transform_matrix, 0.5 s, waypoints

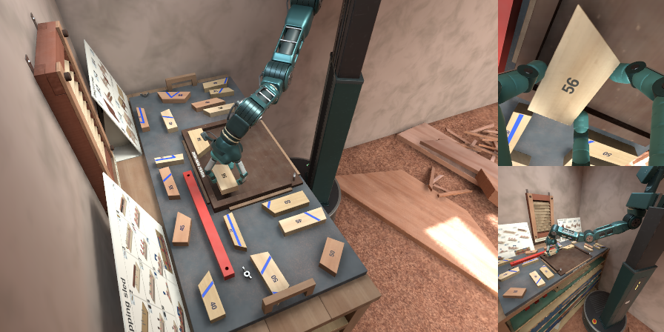R 314 575 92, 0 -1 -100, -89 -45 0, 69, tips 0 -47 152, 35 20 152, -35 20 152. Base. Camera 199 1278 872, 5 -69 -72, -100 -7 1
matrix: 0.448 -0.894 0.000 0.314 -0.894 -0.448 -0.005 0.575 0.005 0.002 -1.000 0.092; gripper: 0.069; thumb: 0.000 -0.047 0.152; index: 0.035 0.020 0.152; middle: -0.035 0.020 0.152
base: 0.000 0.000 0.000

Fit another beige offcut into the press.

matrix: 0.449 -0.894 -0.001 0.312 -0.894 -0.449 -0.005 0.575 0.004 0.003 -1.000 0.088; gripper: 0.054; thumb: 0.000 -0.035 0.150; index: 0.032 0.011 0.151; middle: -0.030 0.012 0.150
base: 0.000 0.000 0.001
